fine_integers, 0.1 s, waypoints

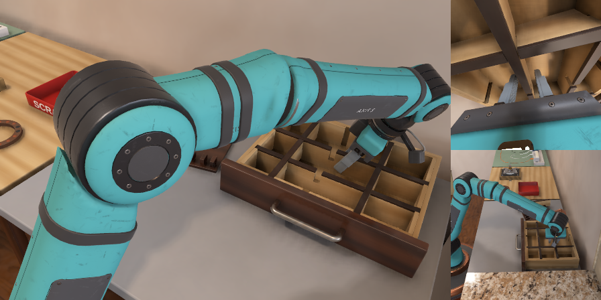R 742 -361 46, 6 42 -90, -99 15 0, 36. Camera 18 -369 588, 73 29 -62, 40 -92 4
74172,-36139,4553,-18103,21103,4077,3576

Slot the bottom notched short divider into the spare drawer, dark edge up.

74190,-36160,7490,-18070,21071,4104,3576
